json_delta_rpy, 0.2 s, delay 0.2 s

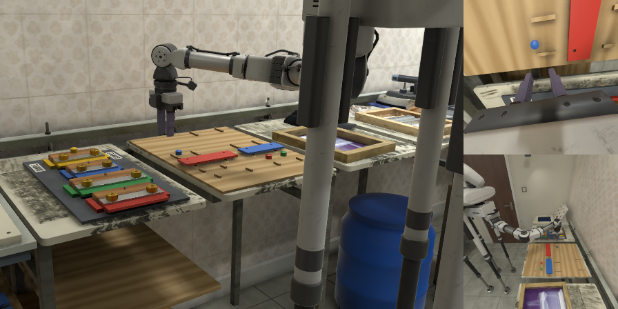R 860 41 91, 1 0 -100, -99 -10 -1, 33. Base. Camera -467 753 478, 78 -56 -29, -58 -82 3

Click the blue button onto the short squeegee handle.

{"arm": {"position": {"x": 1.7, "y": -10.0, "z": -12.2}}}
